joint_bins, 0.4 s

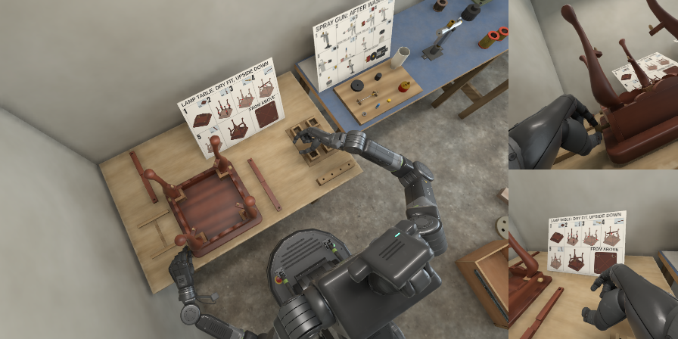R joints 41 45 -32 114 54 -54 59, 532 -121 135, 10 70 -71, 99 -3 11, 20, tips 15 22 124, 15 71 125, 6 43 74, -10 40 66, -21 39 60. L joints -15 25 43 100 116 -48 -68, 402 467 49, 74 -33 -59, -62 0 -78, 3, tips 15 -33 124, 16 -58 125, 7 -45 63, -10 -43 56, -22 -42 51. Torso joints 216. Base. Camera 239 257 1181, 27 -16 -95, -50 -87 0

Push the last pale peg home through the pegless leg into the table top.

128 128 128 128 128 128 128 54 128 128 128 128 128 128 128 128 128 128 128 128 128 128 128 126 125 126 134 125 131 130 0 128 128 128 128 128 128 128 128 128 128 128 128 128 128 128 128 128 128 128
